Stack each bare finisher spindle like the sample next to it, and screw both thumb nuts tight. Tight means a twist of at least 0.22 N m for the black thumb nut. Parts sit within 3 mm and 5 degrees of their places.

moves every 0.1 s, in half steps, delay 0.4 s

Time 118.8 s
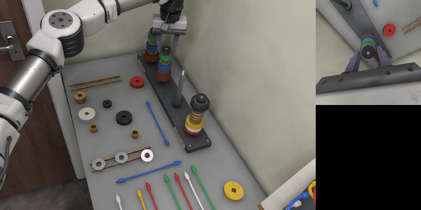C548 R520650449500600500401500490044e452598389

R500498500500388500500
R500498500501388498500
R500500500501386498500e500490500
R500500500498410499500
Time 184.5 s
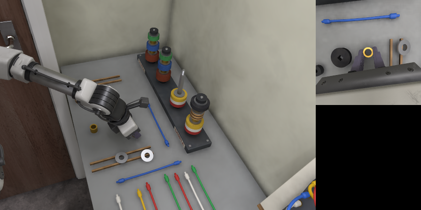C548 R497686384536591522552500415024e389616386

R548416549501498498500
R550418550e542460509
R550420550500498500500e546462509
R549422548e549466508
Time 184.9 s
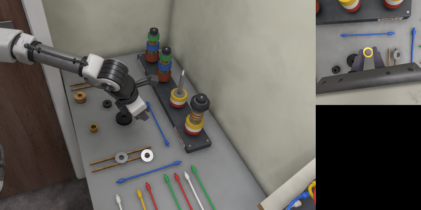C548 R504669390535591522553500415024e393606387

R547432547500498500500e547474507
R546442544e543478506
R542456538e541484505
R538470532e540490504
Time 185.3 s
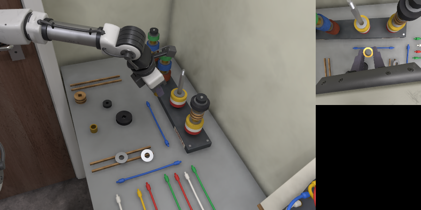C548 R515651401535591522554500416024e402598389

R533484525e533496504
R525494517
R513500510
hold
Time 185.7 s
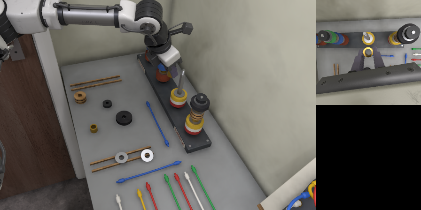C548 R524640409535591523555500416024e413593391

hold
hold
R508500506
R515502511
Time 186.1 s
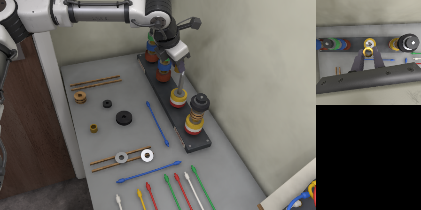C548 R529639413535591523555500416024e418593391

R519504512
R519506512
R515504511501498498500
R511504509
R507506505
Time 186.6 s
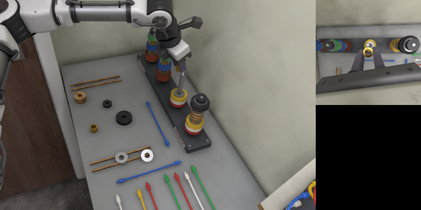C548 R530639414535591523555500416024e420594391

R502512501
R500520500
R500526500e499506502
R500528500
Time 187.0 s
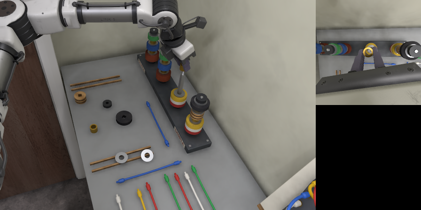C548 R533640416535591523555500417024e423595392

R498528499
R500540500
R500554500
R500562500e498526504
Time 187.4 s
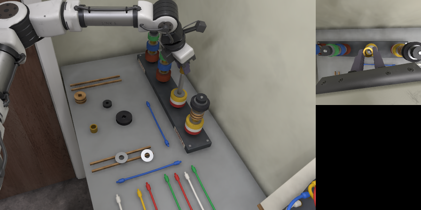C548 R534644416535591523555500417024e423596392

R499564502e503526503
R499562502e503528503
R499558502e501526503
R499540502e504516502
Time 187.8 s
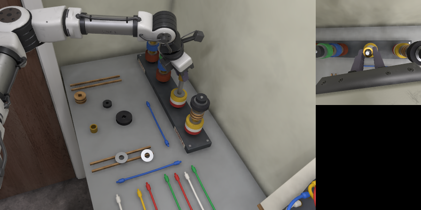C548 R534653416535591523555500417024e423601393

R499520502500500500516e502508501
Re502506501
hold
hold
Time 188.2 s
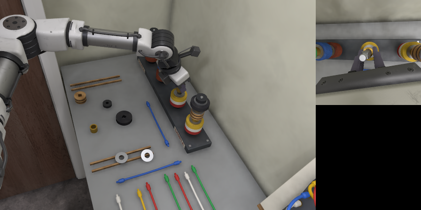C548 R534666416535591523555500417024e423606394

hold
R501498498
hold
hold
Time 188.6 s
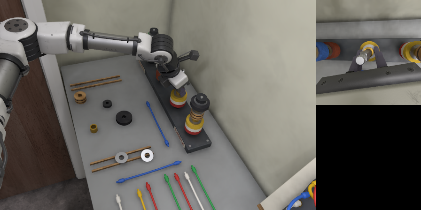C548 R533668416535591523555500417038e423608394

hold
R478492486
R452488475500500500521
R426488474500496500500
R410492481500490500500e413482484
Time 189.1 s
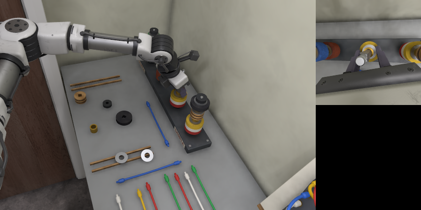C548 R534668416535591523555500417040e423608394

R398498493499488502500e411486479
R394506504499486502500e407490473
R395510511498486499500
R395512516500488500500
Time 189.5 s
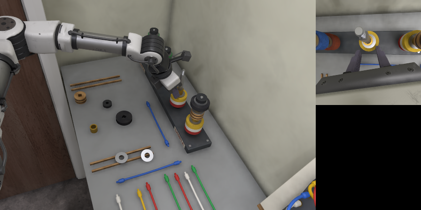C548 R525666412535591524556500417040e414607393

R395512516499488502500
R393512515499486502500e418498453
R393512515500486500500e418498447
R394512517500486500500
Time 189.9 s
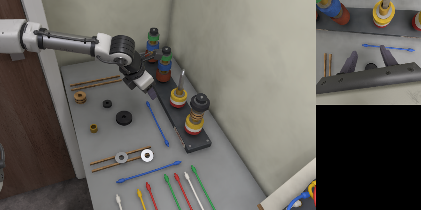C548 R503667412533591527564500423061e394604387

R395512516500486500500
R397512516499486502500
R404512515499488502500
R414510513500490500500e453502447
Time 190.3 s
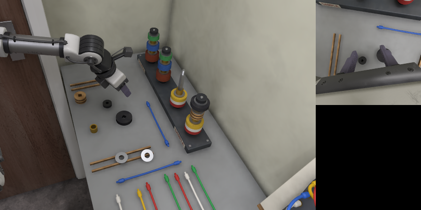C548 R480669416530591530571500430061e375605377

R426512509500490500500e460498452
R440514509500492500500
R458518506500494500500
R474518504500496500500
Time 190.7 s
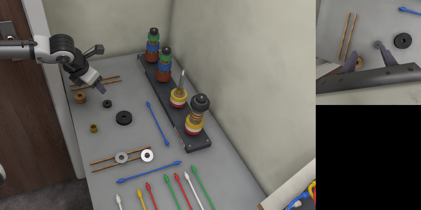C548 R459672419527591533578500437061e361607365

R488512502
hold
hold
hold
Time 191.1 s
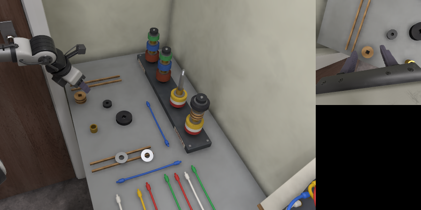C548 R446675421525591534581500442061e354607356

R499522502
R501544503499500502500
R501552503
R500546500
R498530499
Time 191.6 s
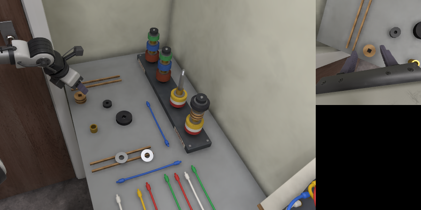C548 R444676421525591535582500442061e353608356

R500518500
R500510500
R500508500
hold
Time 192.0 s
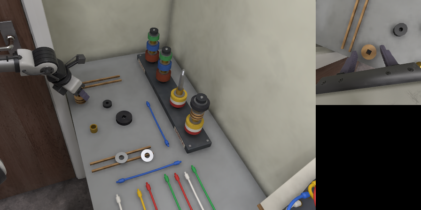C548 R444686422524591534582500442061e354614357

hold
R500500500500498500475
hold
R500500500500500500500
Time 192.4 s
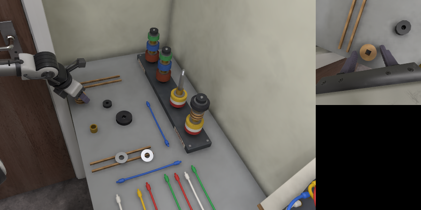C548 R444689422524591534582500442061e354615357

hold
hold
hold
hold
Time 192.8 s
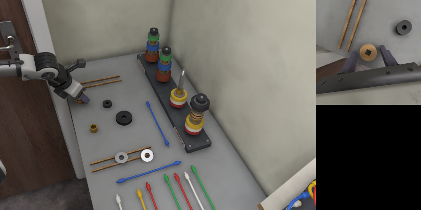C548 R444689422524591534582500443061e354616357

hold
R505474498500500500490
R515446496
R536430492
R562430488500498500500e532460538
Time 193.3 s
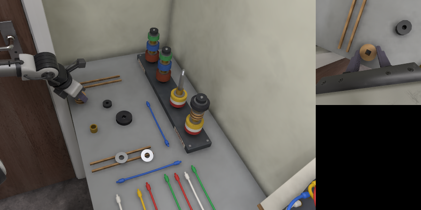C548 R444689422524591534582500443041e354616357

R581438485e546460550
R590446483500498500500
R595450482500496500500
R595448482
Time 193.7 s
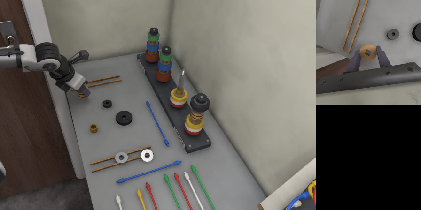C548 R450678420524591534582500443041e355611359

R595450482501498498500
R595452482501498498500e576472551
R595452482e582468547
R595450482498498499500e585468541
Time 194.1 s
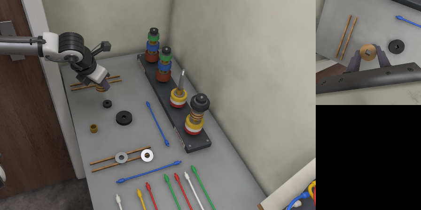C548 R469666417522591535584501445041e367603370

R593450482500496500500e587468536
R593450482e589468530
R593452482501498498500e590472524
R592452483e591474518
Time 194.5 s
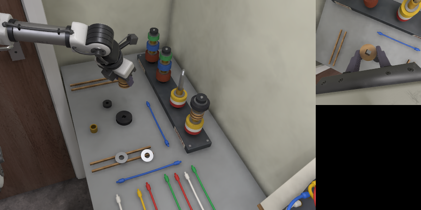C548 R488656413522591536584500446041e383597381

R586458487500498500500e588474512
R578464492500498500500
R566474498
R555482504501498498500
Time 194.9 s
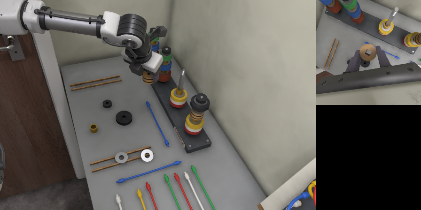C548 R508645409522591536585500448041e403591388

R542490509
R530496511
R515500506
hold
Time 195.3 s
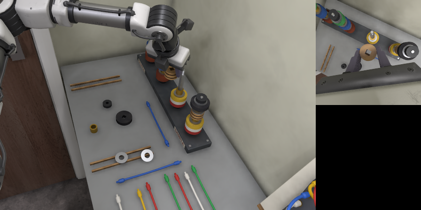C548 R524638408521591536586500449041e420587390

R500500500
hold
R501500503
R506500511
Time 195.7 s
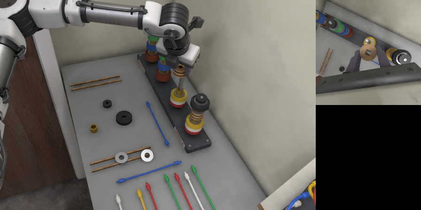C548 R529638409521591537586500450041e427587390

R512502523
R515504526500498500500
R515506526
R513504521e513500499
R508504517
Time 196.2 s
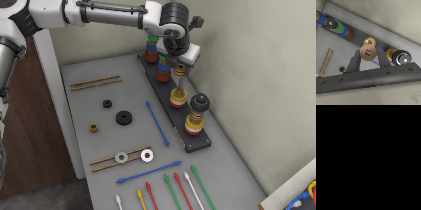C548 R530638410521591537586500450041e427588390

R502506510
R501510503
R500514500
R501516498
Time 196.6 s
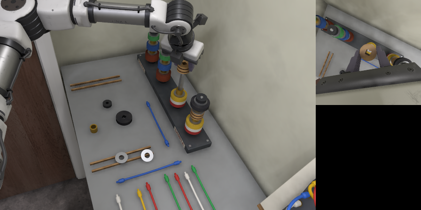C548 R533639415521591537587500450041e430589390

R500520500
R500522500
R500520500
R500518500
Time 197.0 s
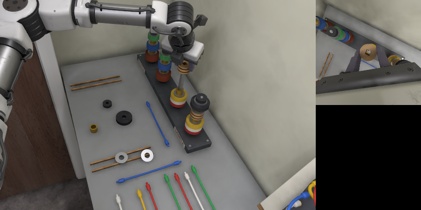C548 R533641417521591537587500450041e431590391

R500518500
R500524500
R500540500e503514503
R500558500e500520504
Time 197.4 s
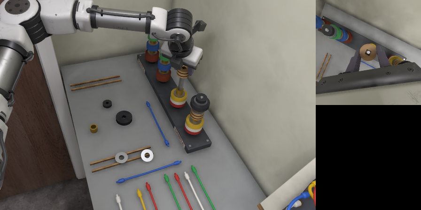C548 R533645416521591537587500450041e431592391

R500562500
R500552500
R500530500
R499514502500500500515
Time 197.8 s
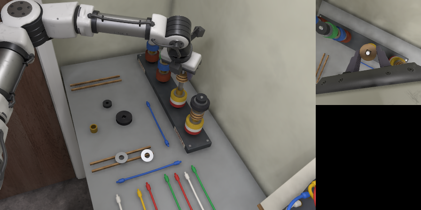C548 R533651416521591537587500451041e431595392

R499504502
hold
hold
hold
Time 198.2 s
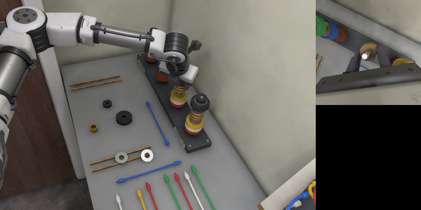C548 R533661416521591537587500450041e431600393

hold
hold
hold
R488494477
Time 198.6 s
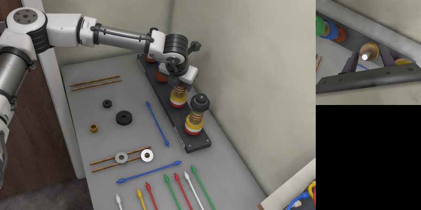C548 R533662417521591537587500450056e431600393

R474490454499500502503
R458490436494508504500e462482497
R449498428488514508500e451484496
R442508423485518509500e451494496
R438518423484520511500e451502496
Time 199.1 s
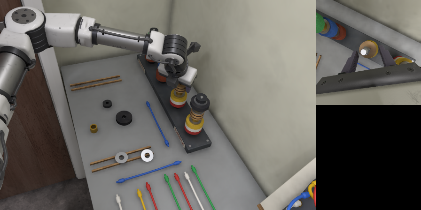C548 R532661413521591537587500450056e430600393

R435524424484522513500e451508496
R436526426484522513500e454508495
R436528426485522513500e459510495
R436528426485522513500e463510495
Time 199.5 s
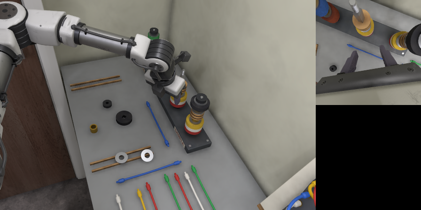C548 R520661398520594528581500442059e421597392

R436528426485520513500e466506494
R437526429487520514500
R444526434490520513500
R451524442490516513500
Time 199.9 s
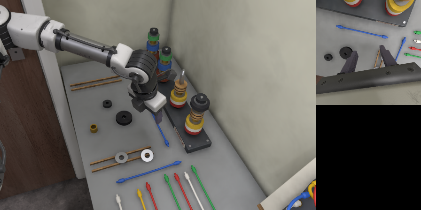C548 R507667383514598515571500429059e411598391

R457522453491514511500
R467520461492512509500
R477522473495510507500e500502500
R486522483498506506500
